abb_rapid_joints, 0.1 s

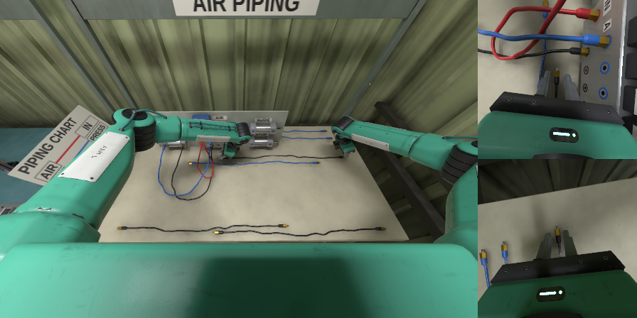R joints 75 51 -103 70 -120 76 -61, 653 -552 43, 2 -50 -87, -100 -4 1, 24. L joints 78 9 -110 73 66 -90 156, 641 88 45, 14 48 -86, 99 -11 10, 28. Torso joints 768. Base. Head 0 53. Camera 131 -2 690, 60 0 -80, 0 -100 0
T_ROB_R: MoveAbsJ [75.0,50.6,-103.4,70.2,-120.0,75.7,-61.0], vmax, fine, tool0;
T_ROB_R: g_MoveTo 23.6;
T_ROB_L: MoveAbsJ [78.4,8.7,-110.3,72.8,66.3,-89.9,156.3], vmax, fine, tool0;
T_ROB_L: g_MoveTo 27.7;
Set_torso [767.9];
Set_base [0.0,0.0,0.0];
Set_head [0.1,53.0];

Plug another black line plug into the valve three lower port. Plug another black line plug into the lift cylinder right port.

T_ROB_R: MoveAbsJ [73.1,48.7,-103.3,66.8,-119.6,74.6,-59.8], vmax, fine, tool0;
T_ROB_L: MoveAbsJ [77.2,7.8,-112.1,71.1,65.7,-87.6,156.0], vmax, fine, tool0;
Set_base [-0.1,0.0,0.0];
